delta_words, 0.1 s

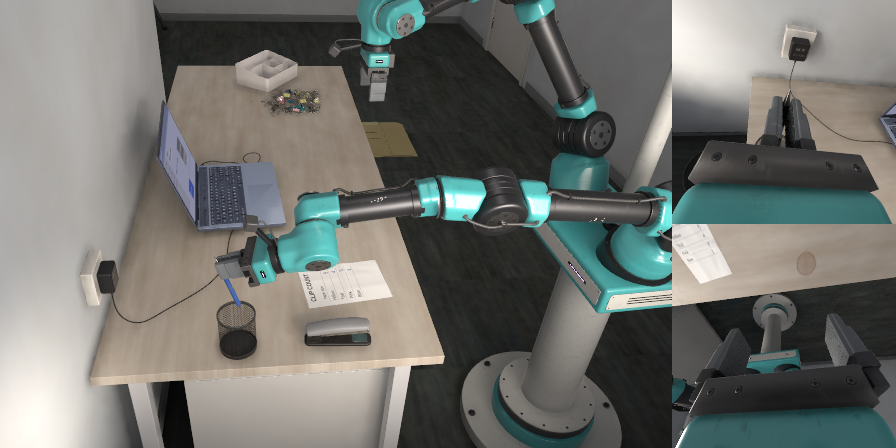R 117 567 1418, 0 100 0, -17 0 98, 94. L -187 740 893, -95 31 2, 1 -1 100, 9. Camera 965, 3 57 82, 100 -4 0

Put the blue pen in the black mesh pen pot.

R right 0 L right 3 down 25 close 1
